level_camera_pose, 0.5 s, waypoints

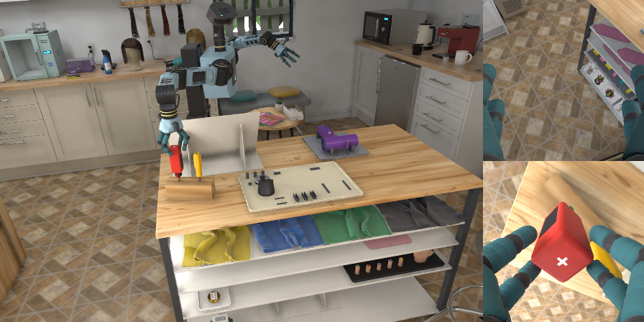R -296 576 1241, -1 100 1, 78 0 63, 44, tips 19 -30 131, 19 30 131, -19 30 131, -19 -30 131. L 296 477 2229, 73 61 -31, -39 0 -92, 112, tips 19 66 131, 19 -66 131, -19 -66 131, -19 66 131. Base. Camera 793, -3 46 89, 100 6 0
R426644560499600501578500563044t500500500i500500500m500500500r500500500 L574619807573561469461500408112t500500500i500500500m500500500r500500500 B500500500

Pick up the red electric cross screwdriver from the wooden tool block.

R426660560499600501578500563044t500501500i500499500m500499500
